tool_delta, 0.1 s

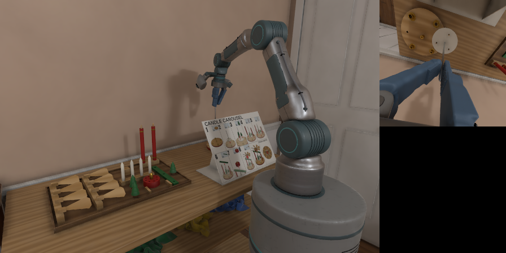R 147 205 1298, -11 98 14, -82 -1 -58, 5. Base. Camera 507, 0 25 97, 100 0 0

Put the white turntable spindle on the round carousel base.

R485441508502498504495
